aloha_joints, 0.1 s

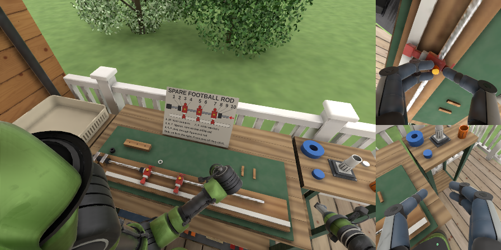R joints 27 -11 132 46 -85 75, 500 -330 185, 68 -22 -70, -31 -95 0, 42, tips 0 -30 145, 12 29 147, -12 29 146. L joints -30 -2 113 -37 -93 -120, 447 84 63, 0 0 -100, 79 62 0, 15, tips 0 16 130, 12 -16 131, -12 -16 131. Torso joints 630. Base. Head 29 47. Camera 101 38 837, 60 33 -73, 48 -88 0
[-0.525, -0.027, 1.972, -0.641, -1.628, -2.098, 0.12, 0.000, 0.016, 0.130, 0.012, -0.016, 0.131, -0.012, -0.016, 0.131, 0.477, -0.193, 2.308, 0.811, -1.482, 1.305, 0.33, 0.000, -0.030, 0.145, 0.012, 0.029, 0.147, -0.012, 0.029, 0.146, 0.630, 0.000, 0.000, 0.000, 0.498, 0.819]

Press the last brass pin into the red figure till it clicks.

[-0.525, -0.027, 1.976, -0.642, -1.632, -2.101, 0.12, 0.000, 0.017, 0.130, 0.012, -0.016, 0.130, -0.012, -0.016, 0.130, 0.476, -0.193, 2.308, 0.811, -1.482, 1.305, 0.34, 0.000, -0.030, 0.145, 0.012, 0.029, 0.146, -0.012, 0.029, 0.146, 0.630, 0.000, 0.000, 0.000, 0.497, 0.819]
